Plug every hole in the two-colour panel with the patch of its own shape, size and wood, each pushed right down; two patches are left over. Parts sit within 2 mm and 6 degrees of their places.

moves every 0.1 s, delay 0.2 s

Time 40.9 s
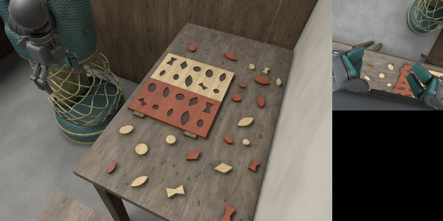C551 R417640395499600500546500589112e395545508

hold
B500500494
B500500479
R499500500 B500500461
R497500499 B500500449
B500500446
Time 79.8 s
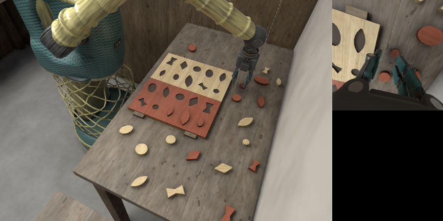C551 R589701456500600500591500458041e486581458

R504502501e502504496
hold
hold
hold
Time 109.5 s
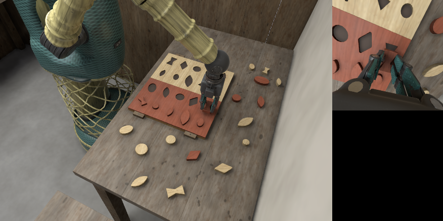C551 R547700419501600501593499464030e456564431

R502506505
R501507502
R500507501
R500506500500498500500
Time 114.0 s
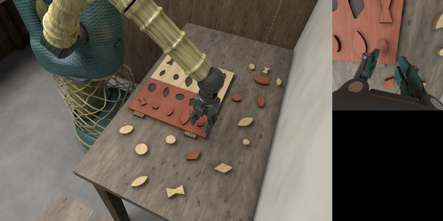C551 R537696390501600501578500437052e448563422

R487508463500512501500e500508487
R489510470500512500500e502507491
R492510479499511500500e503506494
R496507487499508500500
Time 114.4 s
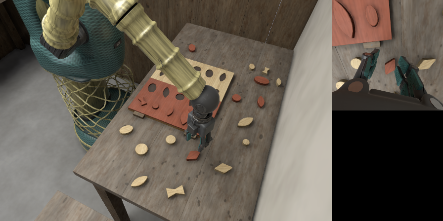C551 R531699371500600500564500424052e447567415

R498505493499505500500
R499503497
hold
R500499501500500500500
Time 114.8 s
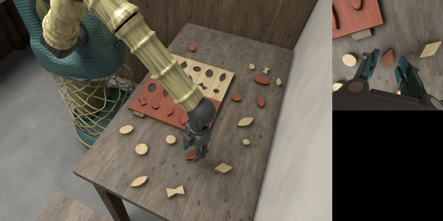C551 R529702364500600500554500416052e448569413

hold
hold
R500504501
R500508501
R500510500500501500500
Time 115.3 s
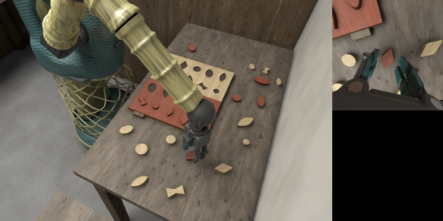C551 R529703364500600500554500416052e448569413

R500510500
R500507501
R500504501
hold
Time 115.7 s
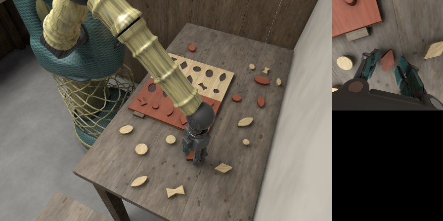C551 R529707364500600500553500415052e450571412

R500500500
R500500500500500500460
R500500500500500500460
R500499500500500500460
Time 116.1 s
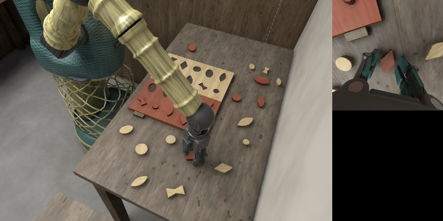C551 R529708364500600500553500415052e450571412

R500499500500500500466
hold
R500501501
R500502501
hold
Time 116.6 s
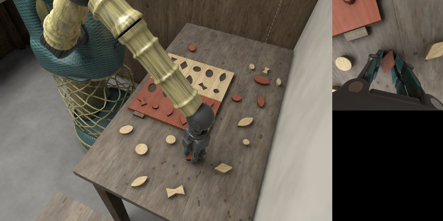C551 R529708364500600500553500415033e450571412

hold
R500493500
R500485502
R501481510500498500500
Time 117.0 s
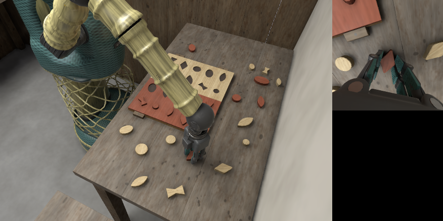C551 R529708364500600500553500415033e450571412

R501481519500496500500
R502482531500495500500e492484516
R502485541500494500500e493484519
R502488546500493500500e495484523
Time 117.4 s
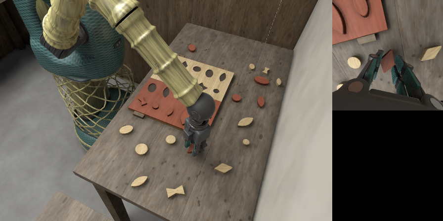C551 R529700370501600500556499417033e448567416

R503491549500493501500e498485524
R503494550500493501500
R503497551501493500500
R502500552501494500500
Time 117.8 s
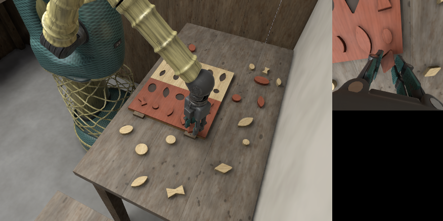C551 R530695391500600499565499424033e446560426

R502502550501494500500e501493522
R503504548501493500500e502495518
R502506543501493500500e504497515
R502507535500494500500e505498511
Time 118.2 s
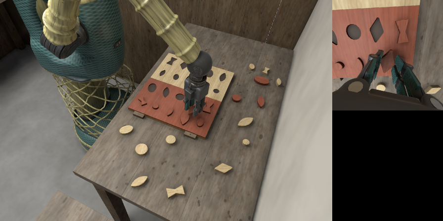C551 R531696413500600499572499431033e447555438

R501508527500494500500e506500507
R501507517501495500500e505501504
R501506509501497500500e503502501
Re501502499
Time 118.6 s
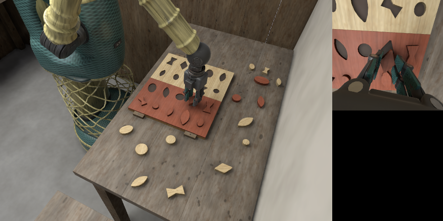C551 R531699427500600499578499438033e449554444

hold
hold
R500500501
hold
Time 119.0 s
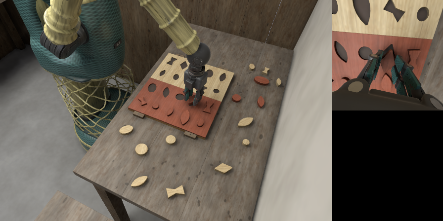C551 R532700429500600500579500439033e450555444

hold
hold
R502502502
R504504505
R504505505
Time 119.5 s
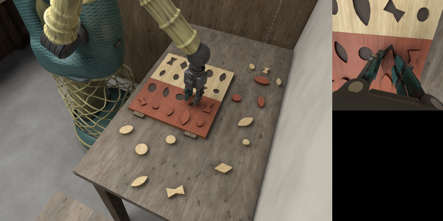C551 R532700429500600500579500439033e450555444

R502506503
R501507502
R500507501
R500506500500498500500
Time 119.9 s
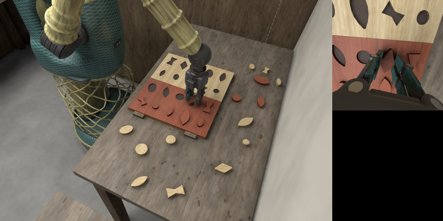C551 R533702431500600500579500439033e452556445

R500504499500497500500
R500503500500501500500
R501504500500504500500
hold
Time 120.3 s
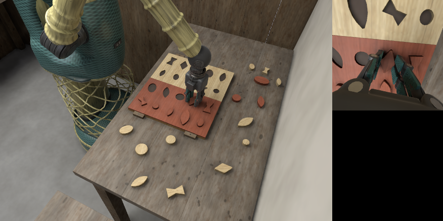C551 R533705431500600500580500440033e454557445

R500501500500499499515
hold
hold
hold
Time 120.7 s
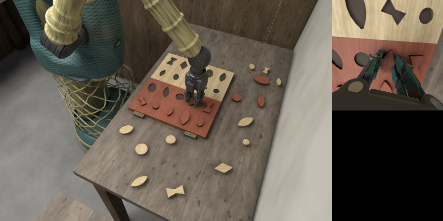C551 R533705431500600500579500439033e454557445

R500499500
R500492500500500500500
R500485501
R500488501500499500500e493495499
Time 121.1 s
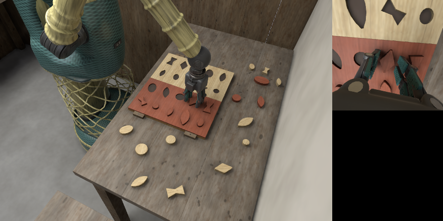C551 R533705431501600500579500439048e454557445

Re497499496
hold
hold
R500499501500500500460
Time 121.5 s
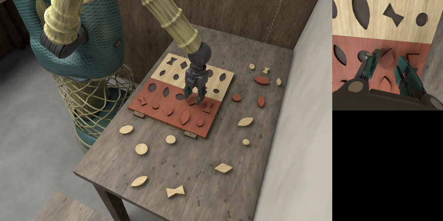C551 R533701431501600500580500440048e451555445

R500499501500500500460
R500500500500500500460
R500500500500500500470
hold
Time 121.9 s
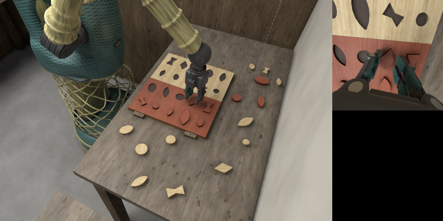C551 R533701431500600500580500440030e451555445

hold
R500501500
R499504500
R499507500
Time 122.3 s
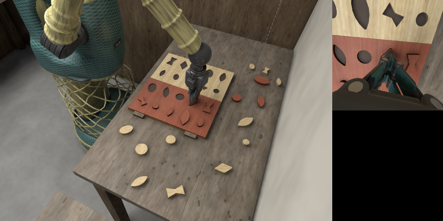C551 R533701431500600500580500440000e451555445

R500508500
R501506501
R501504501
hold
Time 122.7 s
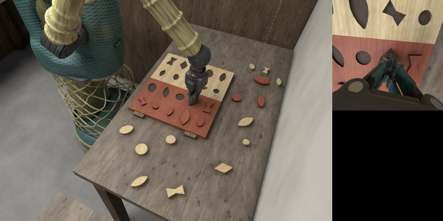C551 R533703431500600500580500440000e453556445

hold
R500499501
R502493501500500500540
R509487501500500500540
R518485503500499500540
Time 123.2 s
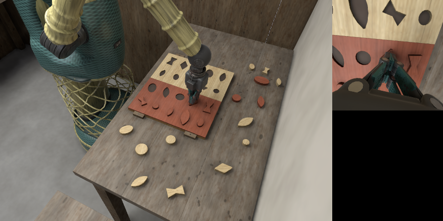C551 R533703431500600500580500440000e453556445

R530488504500498500540e511507500
R540491505500497500517e518512500
R545494506e524516502
R546497507500498500500e527518502
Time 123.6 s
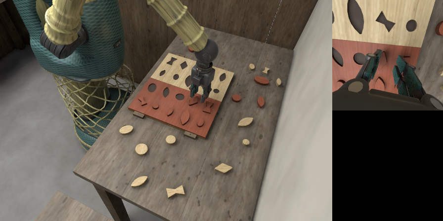C551 R541698432500600500581500441047e454557446

R547500507500497499500e529521502
R547504506500497499500e529523503
R543507506500498499500e529525502
R539509506500498499500e526524502
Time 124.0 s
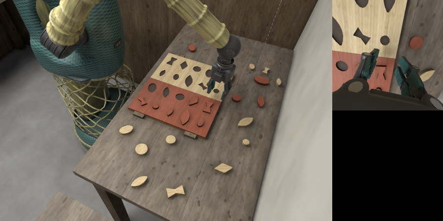C551 R561696435500600500583500444054e466565447

R531510504500498499500e522521501
R523511503499498499500e517518500
R514509502499498499500e511512500
R507506501e506507500
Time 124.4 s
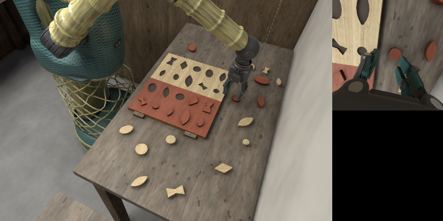C551 R578700437500600500585500447054e478576448

R503502500e502502500
hold
hold
hold
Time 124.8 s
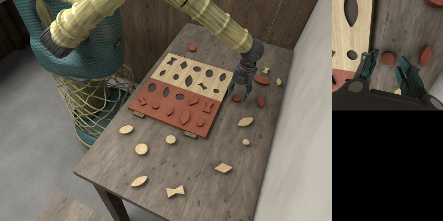C551 R583703438500600500586499448054e481580448

hold
R500504500
R500508500
R500511500
R500511500
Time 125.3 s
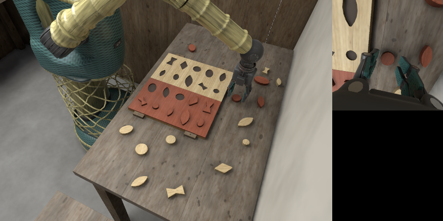C551 R583704438501600500586499448054e482580448

R500508501
R500504501
hold
hold
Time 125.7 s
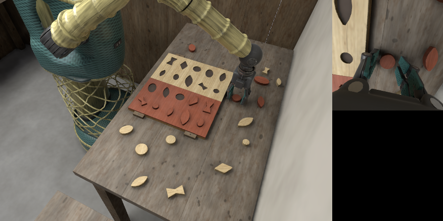C551 R583708438501600500586499448054e483582448

R500499500500500500460
R500499500500500500460
R500499500500500500460
R500500500500500500462
hold
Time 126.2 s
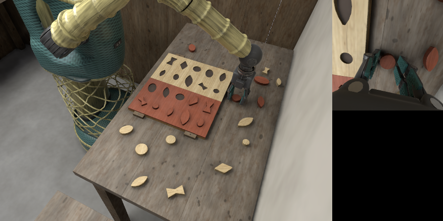C551 R583708438501600500586499448038e483582448

R500501500
R500502500
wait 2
R500494500
R498485500
R491480500500499500500
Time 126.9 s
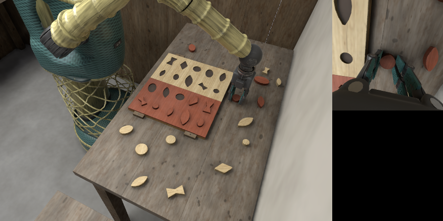C551 R583708438501600500586499448037e483582448

R481481500
R469483499500498500500
R459484499e469471494
R453487500500498501500
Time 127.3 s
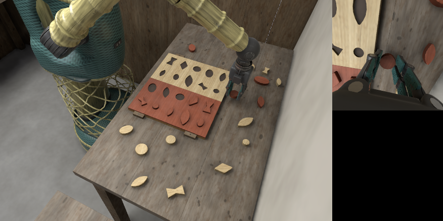C551 R577700437501600500586499449037e478576448

R449491499501498501500
R449494498500498501500
R448496498500498501500
R448499499500498501500e467480495
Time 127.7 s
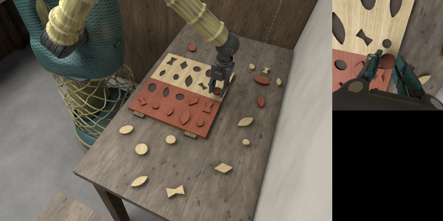C551 R556695437501600500588499452037e464563446

R449502499500498501500e467483494
R452505499500498501500e472486496
R456506499500498501500
R465507499500498501500
